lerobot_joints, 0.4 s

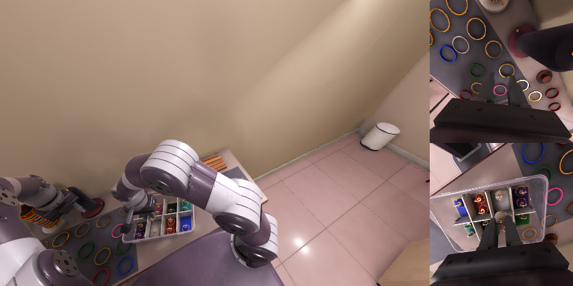R joints -48 26 21 93 0 40 65, 337 114 979, 0 -1 -100, 30 95 -1, 19. L joints 26 32 17 84 0 47 -161, 464 383 989, -1 0 -100, 71 -71 0, 30. Torso joints 738. Base. Camera 16 -34 1617, 64 -32 -70, -44 -90 0
{"right_j1.pos": -47.6, "right_j2.pos": 25.9, "right_j3.pos": 20.7, "right_j4.pos": 93.3, "right_j5.pos": -0.1, "right_j6.pos": 40.4, "right_j7.pos": 65.0, "right_grip.pos": 21, "left_j1.pos": 25.5, "left_j2.pos": 32.2, "left_j3.pos": 16.5, "left_j4.pos": 84.5, "left_j5.pos": 0.0, "left_j6.pos": 47.0, "left_j7.pos": -160.6, "left_grip.pos": 32, "t1.pos": 737.8, "forward.pos": 0.0, "left.pos": 0.0, "turn_left.pos": 0.0}

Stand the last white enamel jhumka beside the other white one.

{"right_j1.pos": -47.5, "right_j2.pos": 28.5, "right_j3.pos": 22.8, "right_j4.pos": 93.0, "right_j5.pos": 0.2, "right_j6.pos": 35.7, "right_j7.pos": 64.7, "right_grip.pos": 0, "left_j1.pos": 25.5, "left_j2.pos": 32.2, "left_j3.pos": 16.5, "left_j4.pos": 84.4, "left_j5.pos": 0.0, "left_j6.pos": 47.1, "left_j7.pos": -160.6, "left_grip.pos": 32, "t1.pos": 737.8, "forward.pos": 0.0, "left.pos": 0.0, "turn_left.pos": 0.0}
